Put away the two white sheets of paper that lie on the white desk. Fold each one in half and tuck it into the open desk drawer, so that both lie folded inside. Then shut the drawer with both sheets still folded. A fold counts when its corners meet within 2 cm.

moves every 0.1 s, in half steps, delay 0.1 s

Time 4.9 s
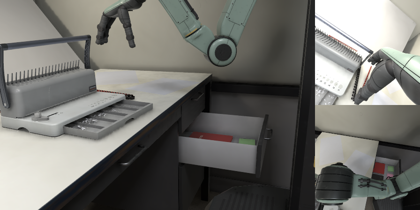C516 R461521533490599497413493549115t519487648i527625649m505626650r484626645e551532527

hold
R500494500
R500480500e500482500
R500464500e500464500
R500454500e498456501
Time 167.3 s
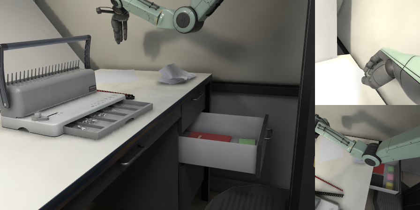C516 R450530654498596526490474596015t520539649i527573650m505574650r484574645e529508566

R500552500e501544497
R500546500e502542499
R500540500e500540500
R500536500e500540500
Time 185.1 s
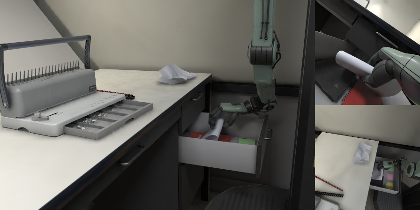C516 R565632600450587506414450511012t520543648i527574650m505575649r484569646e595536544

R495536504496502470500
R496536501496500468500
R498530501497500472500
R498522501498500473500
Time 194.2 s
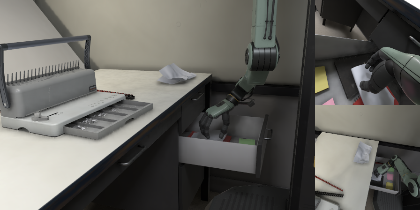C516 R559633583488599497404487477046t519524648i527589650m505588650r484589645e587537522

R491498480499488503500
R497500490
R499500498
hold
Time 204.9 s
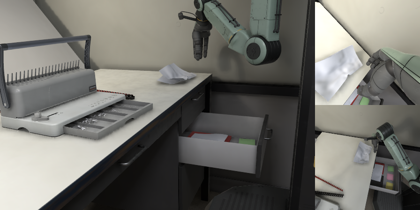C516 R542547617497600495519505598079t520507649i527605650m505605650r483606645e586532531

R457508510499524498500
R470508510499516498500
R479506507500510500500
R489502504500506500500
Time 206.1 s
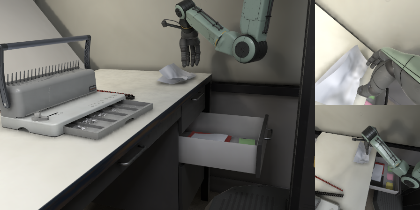C516 R533558620496599487533513594079t520507649i527605650m505605650r483606645e581531537

R500540500498498501500
R500532500502500499500
R500528500504500499500
R499524498508500498500
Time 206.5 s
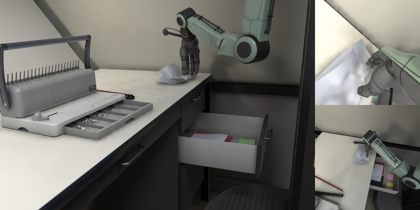C516 R532567620496599486531515594079t520507649i527605650m505605650r483606645e583532535

R499518496512500498500
R498514494514500498500
R499510496513500496500
R499508496511500496500m501501500
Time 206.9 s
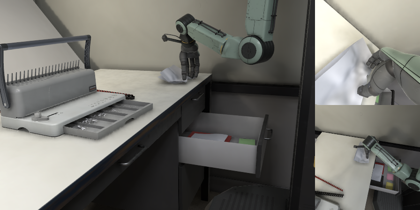C516 R532571620498600495532505595079t519507649i527606650m505605650r483606645e586532531

R499506498510500497500
R499504498506500498500t500499500
Rm500502500
hold
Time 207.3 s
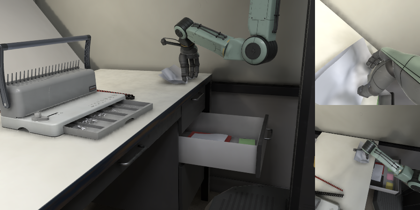C516 R532571619500600501531499595079t519507649i527606650m506605650r483606645e587532530

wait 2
Rt500497500i500502500m500503500r500502500
Rt501493500i500505500m500507500r500505500
Rt501488500i500509500m500512500r500509500
Rt501484499i500514500m500516499r500510500
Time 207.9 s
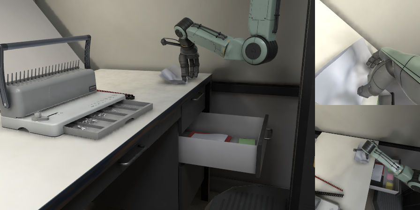C516 R532571619500600501531499595086t519504649i527608650m505609650r483609645e587532530

Rt500484498i500513499m500516499r500509500
Rt500488498m500512499
Ri500501500m500506500
Rt500501501i500498501m500501500
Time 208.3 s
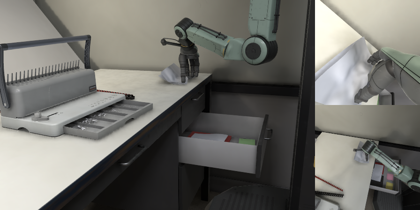C516 R532572619500600501531499595115t520486647i527622649m505627649r483619645e587532530

Rt500510503i500496501m500497501r500498500
Rt500514503i500494501m500495501r500497500
Rt500513503i500495501m500495501
hold
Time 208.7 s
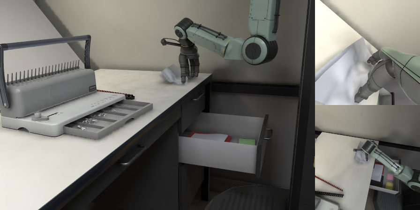C516 R532571619500600501531499595107t520494649i527617650m505624650r483618645e587532530

Rm500498500
Ri500498500
hold
Rm500499500r500499500
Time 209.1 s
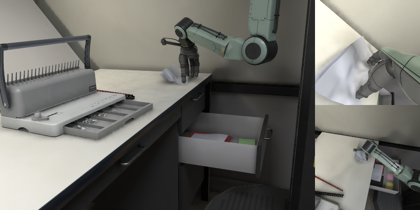C516 R532571619500600501531500595102t520498650i527616651m505622650r483617645e587532530

Rt500503500
Rt500502500
R501500502t500503500r500499500
R500492500t500503500i500498500m500499500
R500482500t500504500r500499500
R500470500m500498500r500499500
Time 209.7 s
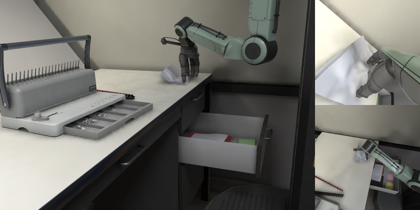C516 R532569619500600501532499595096t520502650i527613651m505620650r483615645e587532530

R500462500t500502500i500499500m500498500r500498500
R500452500t500502500i500498500m500498500r500498500
R500444500t500496498i500500499m500497500r500499500
R499446503499492498500t500499498i500498499m500494500r500497500
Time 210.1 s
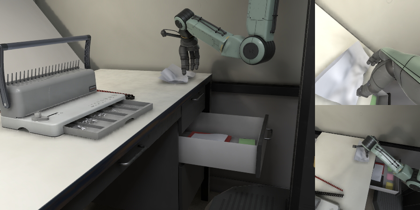C516 R532559619500600501532499595092t520503650i527612650m505618650r484614645e585532532

R497454503497482499500t500499499i500498499m500491500r500495500
R496468506498472501500t500504500i500495500m500490500r500495500
R494478506498466501500t500505500i500495500m500495500r500495500
R494480506496464499500t500501500i500498500m499500500
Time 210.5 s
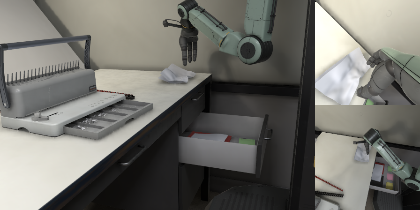C516 R531551620500600500512500599084t520505649i527607650m505608650r484608645e584532533

R494480506496462499500t500505500i500496500m500499500
R494482508498462501500t500501500i500499500m500498500
R496482508498464501500t500503500i500498500m500499500
R496482506496464501500t500499500i500501500m500498500
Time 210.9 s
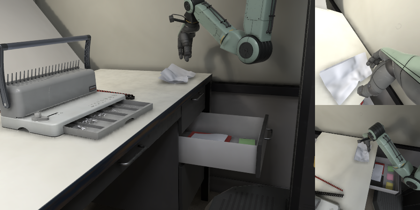C516 R530547622501600497483503598079t520507649i527605650m505607650r484607645e584532535

R494482506497464499500m500499500
R492486507497464499500
R491490505498464501500
R493494504498464501500
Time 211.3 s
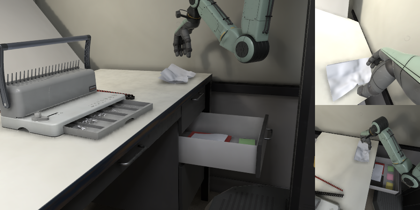C516 R528544623503600496456505589080t520507649i527606650m505606650r484607645e582531539

R494494506497464499500
R492494507497464499500
R492496507497464499500
R492496507499462498500
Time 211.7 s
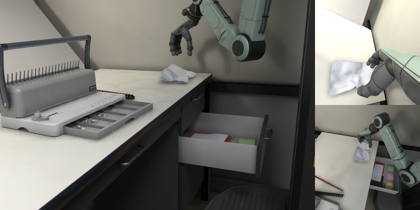C516 R527543624505600495432507573080t520507649i527606650m505606650r484607645e580531544

R493494504499464498500
R493494504498468501500
R493496504498470501500
R495498504499478498500
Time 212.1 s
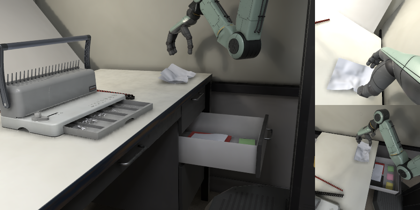C516 R525542626507600496415508553080t520507649i527606650m505606650r484607645e578529550

R499498503500488500500
R500498500498494501500
R500500500
hold
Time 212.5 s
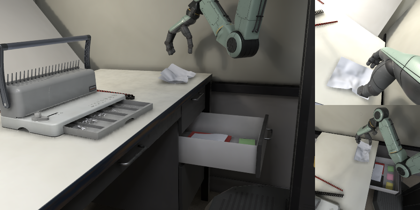C516 R525541626508600496412509547080t520507649i527606650m505606650r484607645e578529552

hold
hold
R500510500e500512500
R500524500e500524500
R500528500e500530500
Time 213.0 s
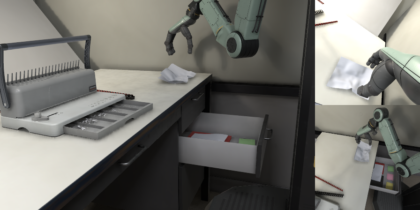C516 R525543626507600496412508547080t520507649i527606650m505606650r484607645e578531552

R500518500e500520500
hold
hold
R483504506499496496500t500502500i500498500m500499500r500498500
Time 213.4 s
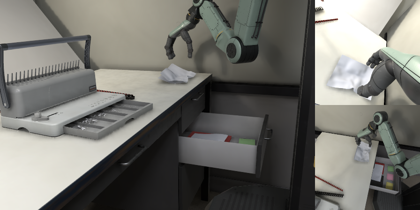C516 R525546626507600496412508547080t520507649i527606650m505606650r484607645e578534552

R465508514497490490500t500505500i500494500m500495500r500495500
R446510522493486485500t500508500i500491500m500492500r500492500
R437514525491484480500t500510500i500494500m500489500r500495500
R442522521490484476500t500504500i500495500m500495500r500495500
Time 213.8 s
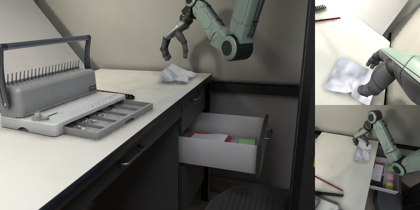C516 R516548629517598493410518540068t520512649i527599650m505600650r484600645e569530563

R454528515489488474500t500504500i500496500m500495500r500495500
R471534509491494473500t500499500i500499500m500499500
R487536504492498475500t500504500i500498500m500498500
R494534502494500481500t499500500
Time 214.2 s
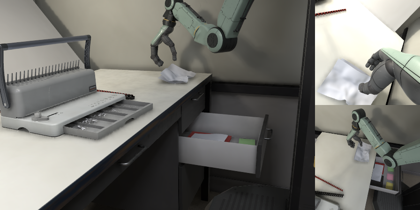C516 R509555632538592487414540531059t520516649i527595650m505594650r484595645e559524571

R498530501496500489500t500501500i500499500
R500528500500500494500t500504500i500497500m500498500
R500528500501500496500t500501500i500499500m500500499
R500528500m500501500
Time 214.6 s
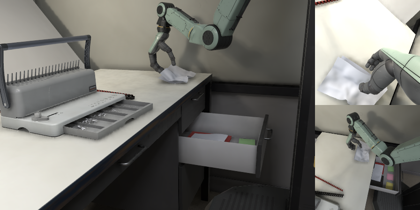C516 R509562632546587484418549529055t520519649i527593650m505593650r484595645e557523571

R502526499499500498500m500501500
R502516499
hold
hold
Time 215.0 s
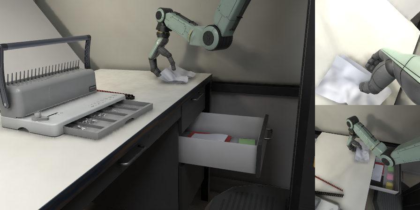C516 R509566632547587484418550529056t520519649i527593650m505594650r484595645e557523570

R499500498
R503502497t500504500i500497500m500496500r500496500
R507502496t500505500i500495500m500495500r500495500
R511502496t500505500m500495500r500495500
R511502496t500504500i501495500m500495500r500495500
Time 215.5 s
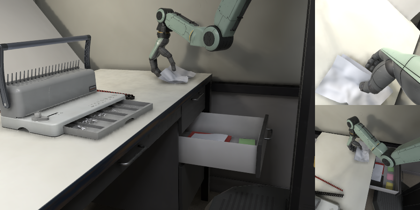C516 R510567631547587484418550529048t520522649i527590650m505590650r484591645e559524569

R511502494t500504500i501496500m500495500r500495500
R511502494t500504500i500496500m500495500r500495500
Rt500504500i500496500m500495500r500495500
Rt500504500i500496500m500495500r500495500
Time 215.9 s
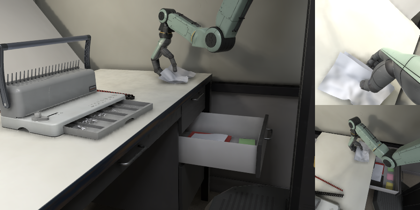C516 R512567630547587484418550529039t520527649i527585650m505584650r484585645e560525568

Rt500504500i500496500m500495500r500495500
Rt500505500i500496500m500495500r500495500
Rt499505500i500496500m500495500r500495500
Rt499505500i500496500m500495500r500495500
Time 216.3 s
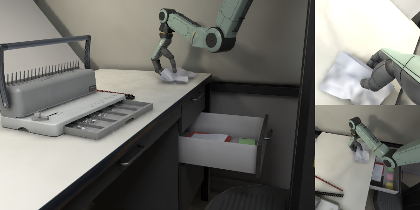C516 R512567630547587484418550529028t520531649i527580650m505578650r484579645e560525568

Rt500505500i500496500m500495500r500495500
Rt500505500i500495500m500495500r500495500
Rt500505500i500495500m500495500r500495500
Rt500505500i500495500m500495500r500495500
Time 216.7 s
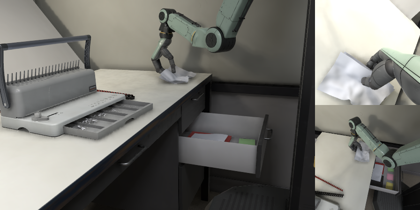C516 R512567630547587484418550529016t520538649i527574650m505572650r484573645e560525568

Rt500505500i500495500m500495500r500495500
Rt500505500i500495500m500495500r500495500
Rt500505500i500495500m500495500r500495500
Rt500505500i500495500m500495500r500495500
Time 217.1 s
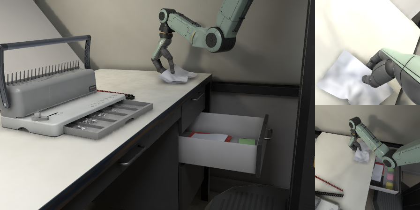C516 R512567630547587484418550529005t520543649i527568650m505566650r484567645e560525568

Rt500506500i500495500m500495500r500495500
Rt500506500i500494500m500495500r500495500
Rt500507499i500494499r500496500
Rt500506499m500498499
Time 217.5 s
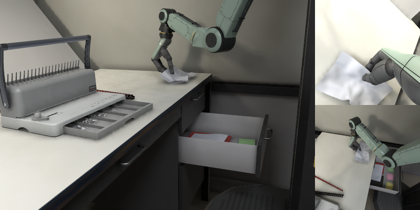C516 R512567630547587484418550529000t520545650i528565651m505561651r484560646e560525568

Rt500511497i499494498m500497498
Rt501514496i499493498m500496498
hold
hold
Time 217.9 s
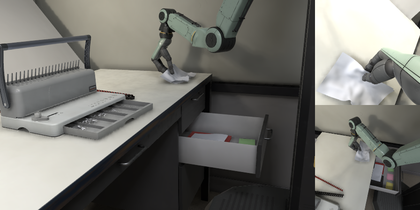C516 R512567630547587484418550529000t519546650i527564651m505561651r484559646e560525568

Rt501514496m501495498
Ri500493497
R502492499502500506500
R503482497504500511500
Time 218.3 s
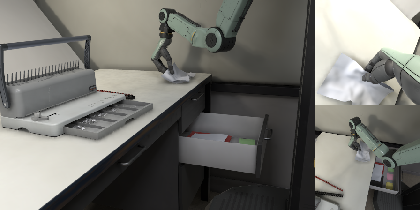C516 R512566630546588484417548529000t519546650i528564651m505561651r484559646e560525568

R505470496506500519500
R506460494508500525500
R508456493509500527500
R512454492509500529500
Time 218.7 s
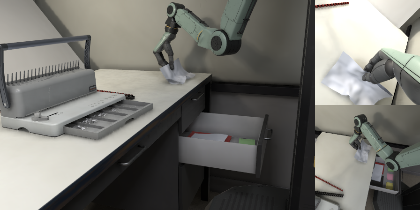C516 R513558630530595490410531532000t519546650i528564651m505561651r484559646e566529563

R514452491510500530500
R518452492511502532500
R520452491511502532500
R520454489511500532500
